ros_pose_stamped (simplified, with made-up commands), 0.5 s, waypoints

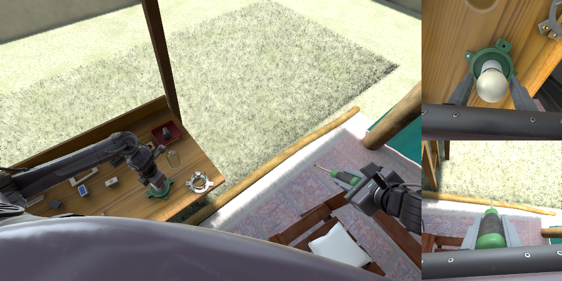R 404 -316 312, 61 18 -77, 71 -55 44, 29. L 355 286 78, 0 0 -100, -40 -92 0, 56. Base. Head 11 57. Camera 122 13 840, 53 11 -84, 20 -98 0
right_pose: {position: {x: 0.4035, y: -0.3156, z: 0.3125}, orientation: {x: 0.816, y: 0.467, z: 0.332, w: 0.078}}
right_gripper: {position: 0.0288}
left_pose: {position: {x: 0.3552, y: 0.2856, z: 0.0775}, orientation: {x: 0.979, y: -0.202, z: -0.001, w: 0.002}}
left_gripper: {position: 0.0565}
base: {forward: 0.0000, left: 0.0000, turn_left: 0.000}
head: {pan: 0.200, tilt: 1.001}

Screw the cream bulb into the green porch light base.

right_pose: {position: {x: 0.4036, y: -0.3157, z: 0.3126}, orientation: {x: 0.816, y: 0.467, z: 0.332, w: 0.078}}
right_gripper: {position: 0.0002}
left_pose: {position: {x: 0.3670, y: 0.2798, z: 0.1358}, orientation: {x: 0.983, y: -0.181, z: 0.015, w: -0.005}}
left_gripper: {position: 0.0925}
base: {forward: 0.0001, left: -0.0001, turn_left: 0.000}
